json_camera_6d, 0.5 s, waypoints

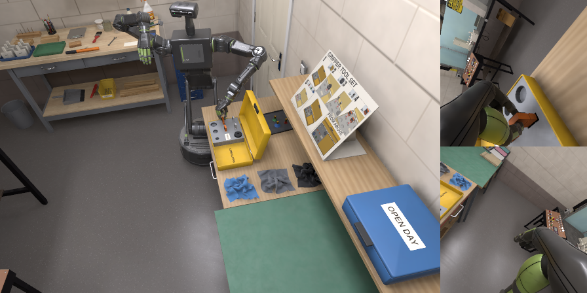R -424 -544 1763, 6 68 73, 0 73 -68, 96, tips 15 -12 123, 21 106 124, 4 106 125, -13 107 122, -28 104 102. L 15 -191 1978, 13 90 42, 98 -19 10, 4, tips 15 -32 124, 16 -56 125, 7 -45 62, -10 -43 56, -22 -42 51. Base. Camera 1397, -6 -68 -73
{"right": {"position": [-0.424, -0.544, 1.763], "rotation": [0.998, -0.037, -0.043, -0.002, 0.732, -0.681], "gripper": 0.096, "thumb": [0.015, -0.012, 0.123], "index": [0.021, 0.106, 0.124], "middle": [0.004, 0.106, 0.125], "ring": [-0.013, 0.107, 0.122], "little": [-0.028, 0.104, 0.102]}, "left": {"position": [0.015, -0.191, 1.978], "rotation": [-0.170, -0.395, 0.903, 0.977, -0.187, 0.102], "gripper": 0.004, "thumb": [0.015, -0.032, 0.124], "index": [0.016, -0.056, 0.125], "middle": [0.007, -0.045, 0.062], "ring": [-0.010, -0.043, 0.056], "little": [-0.022, -0.042, 0.051]}, "base": [0.000, 0.000, 0.000]}

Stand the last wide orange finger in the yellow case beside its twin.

{"right": {"position": [-0.424, -0.545, 1.764], "rotation": [0.998, -0.037, -0.043, -0.002, 0.732, -0.682], "gripper": 0.096, "thumb": [0.015, -0.012, 0.123], "index": [0.021, 0.106, 0.124], "middle": [0.004, 0.106, 0.125], "ring": [-0.013, 0.107, 0.122], "little": [-0.028, 0.104, 0.102]}, "left": {"position": [0.016, -0.184, 1.987], "rotation": [-0.170, -0.396, 0.902, 0.977, -0.187, 0.102], "gripper": 0.000, "thumb": [0.016, -0.044, 0.120], "index": [0.018, -0.044, 0.120], "middle": [0.007, -0.045, 0.062], "ring": [-0.010, -0.043, 0.056], "little": [-0.022, -0.042, 0.051]}, "base": [0.000, 0.000, 0.000]}
